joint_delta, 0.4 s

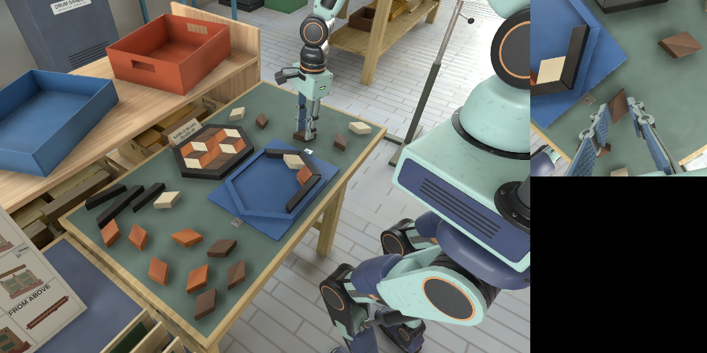R joints 11 50 15 115 -33 19 -51, 454 18 748, 0 2 -100, 99 -15 0, 33. Torso joints 365. Base. Camera -96 584 1343, 56 -43 -71, -61 -79 0

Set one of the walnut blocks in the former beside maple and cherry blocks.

R500444530535507528490496
